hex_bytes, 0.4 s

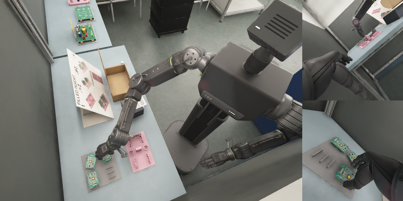R -182 924 185, 0 100 0, -92 0 -38, 47, tips 12 10 105, 17 69 105, 3 69 105, -10 70 102, -24 72 91. L 375 935 170, -45 88 -11, 84 47 28, 81, tips 13 10 103, 18 -89 104, 3 -90 105, -11 -90 102, -24 -88 86. Base. Camera 1839, 6 86 51, 100 -7 0

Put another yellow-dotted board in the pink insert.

7EA8138F9800800800697800800800800800800800800800800800800800800800800800800800800800000800800800800800800800800800800800800800800800800800800
